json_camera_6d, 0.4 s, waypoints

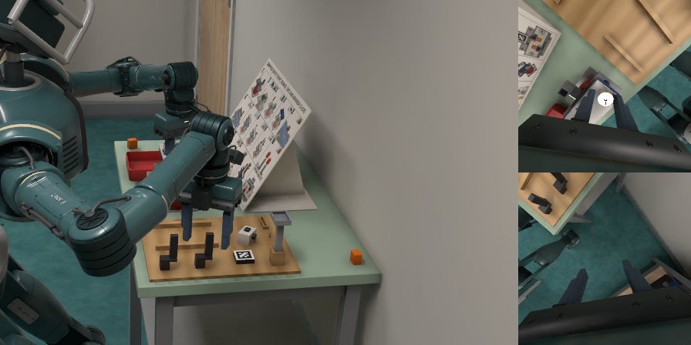R -96 118 1520, -7 91 42, 95 19 -25, 64. L -190 -28 1961, -7 90 42, -77 22 -60, 34. Base. Camera 930, 7 -91 -41
{"right": {"position": [-0.096, 0.118, 1.520], "rotation": [0.310, -0.376, 0.873, 0.948, 0.190, -0.255], "gripper": 0.064}, "left": {"position": [-0.190, -0.028, 1.961], "rotation": [0.639, 0.367, -0.677, -0.766, 0.223, -0.603], "gripper": 0.034}, "base": [0.000, 0.000, 0.000]}

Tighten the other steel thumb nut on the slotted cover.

{"right": {"position": [-0.097, 0.119, 1.521], "rotation": [0.314, -0.372, 0.873, 0.947, 0.185, -0.261], "gripper": 0.063}, "left": {"position": [-0.189, -0.029, 1.961], "rotation": [0.982, 0.133, -0.131, -0.175, 0.408, -0.896], "gripper": 0.034}, "base": [0.000, 0.000, 0.001]}
